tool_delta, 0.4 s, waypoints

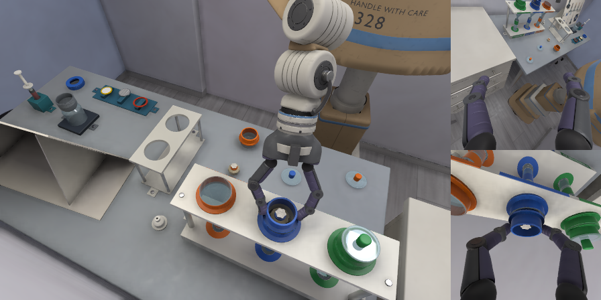R 93 445 195, -8 83 -55, 99 0 -16, 48, tips 0 -32 146, 0 32 146. L 712 330 411, -77 61 -20, -50 -36 79, 126, tips 0 75 146, 0 -74 147. Base. Camera 688, -1 80 59, 100 2 0

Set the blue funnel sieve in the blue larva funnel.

R502500503500500500485t500509498i500487498 L500500500 B500500500
